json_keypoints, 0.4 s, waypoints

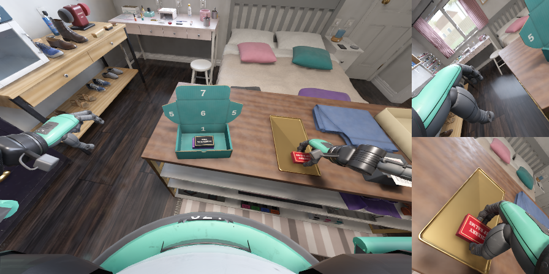R 355 -398 863, 1 -1 -100, 99 -11 2, 45, tips 15 16 124, 24 76 125, 7 76 125, -10 41 57, -22 41 52. L 368 394 999, 42 -8 -90, -89 16 -43, 72, tips 15 -3 125, 24 -90 125, 6 -90 125, -10 -40 66, -21 -39 60. Base. Head 0 52. Camera 84 22 1373, 59 -1 -81, 0 -100 2
{"right": {"points": [353.1, -396.6, 983.0, 322.7, -394.4, 862.5, 387.0, -401.4, 863.5], "thumb": [15.0, 15.9, 124.2], "index": [24.0, 75.5, 125.0], "middle": [6.5, 75.6, 125.3], "ring": [-9.9, 41.5, 56.8], "little": [-21.6, 41.0, 51.7]}, "left": {"points": [316.9, 403.5, 1107.7, 327.2, 401.4, 979.7, 408.4, 386.5, 1019.2], "thumb": [15.4, -3.4, 124.9], "index": [23.8, -89.7, 125.2], "middle": [6.3, -90.1, 124.9], "ring": [-9.5, -40.0, 65.9], "little": [-21.1, -38.7, 59.5]}, "base": [0.0, 0.0, 0.000], "head": [-0.001, 0.900]}

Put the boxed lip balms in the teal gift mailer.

{"right": {"points": [364.2, -362.1, 1054.5, 340.7, -361.4, 934.2, 390.4, -366.0, 934.8], "thumb": [15.9, 29.8, 122.1], "index": [23.3, 68.3, 123.9], "middle": [6.3, 68.6, 123.9], "ring": [-9.9, 42.5, 55.8], "little": [-21.3, 41.2, 51.5]}, "left": {"points": [316.4, 404.2, 1107.6, 326.7, 402.2, 979.7, 407.9, 387.3, 1019.1], "index": [23.8, -89.5, 125.2], "middle": [6.3, -89.9, 124.8], "little": [-20.9, -38.7, 59.6]}, "base": [-0.1, 0.0, 0.000]}
